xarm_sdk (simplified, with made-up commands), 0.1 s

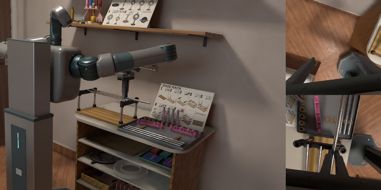R 463 -205 198, 0 -1 -100, -100 5 0, 12. L 419 481 260, 0 0 -100, 39 -92 0, 128. Base. Camera -956 -1132 602, 85 47 -22, 50 -86 8
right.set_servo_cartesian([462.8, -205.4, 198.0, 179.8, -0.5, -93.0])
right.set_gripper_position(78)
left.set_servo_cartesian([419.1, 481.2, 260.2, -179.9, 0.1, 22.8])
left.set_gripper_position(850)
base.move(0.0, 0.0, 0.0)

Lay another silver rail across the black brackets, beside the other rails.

right.set_servo_cartesian([465.7, -133.7, 197.3, 179.9, 0.0, -92.9])
right.set_gripper_position(0)
left.set_servo_cartesian([419.0, 481.0, 260.3, -180.0, 0.1, 22.8])
